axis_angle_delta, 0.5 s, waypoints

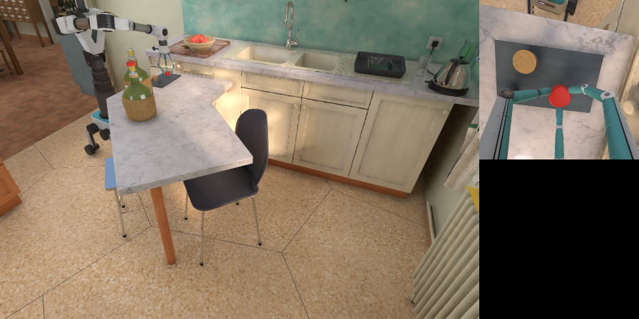R 547 200 814, 0 0 -100, 24 97 0, 40, tips 0 -24 197, 24 14 199, -24 14 199. Base. Camera 2141 -1363 1611, -42 68 -60, 85 52 1

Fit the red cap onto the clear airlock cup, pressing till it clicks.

position: 2.0 -11.5 16.6; rotation: -0.38 0.88 0.30 0.2; thumb: 0.0 3.7 -1.4; index: -5.2 -3.0 -2.9; middle: 5.3 -3.0 -2.9
base: 0.0 0.0 0.0
